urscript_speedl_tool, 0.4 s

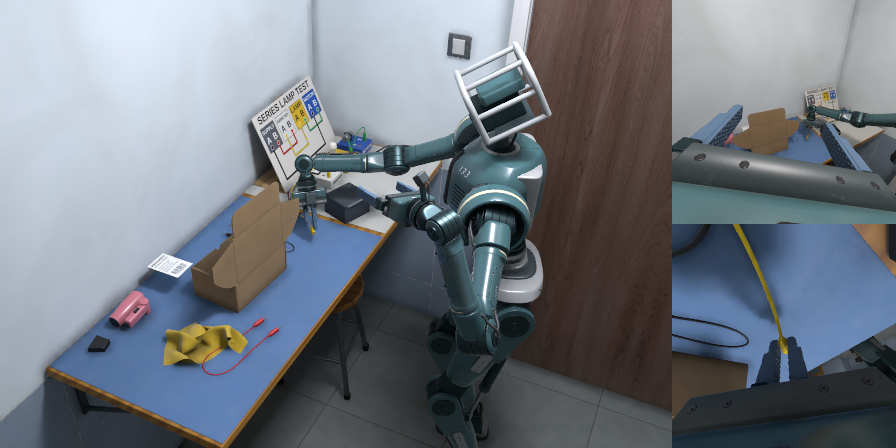R -84 1405 1967, 11 88 -46, 96 1 26, 12. L 102 910 1420, -59 7 80, 79 25 56, 110. Base. Camera 1460, 0 58 82, 100 0 0

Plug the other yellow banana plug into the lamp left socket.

speedl(in_tool([0.073, 0.045, -0.203, 0.03, 0.60, -0.15]), a=5) # right
rq_move(254) # right
speedl(in_tool([0.000, 0.000, 0.000, 0.00, 0.00, 0.00]), a=5) # left
rq_move(0) # left
set_base([0.000, 0.000, 0.000])
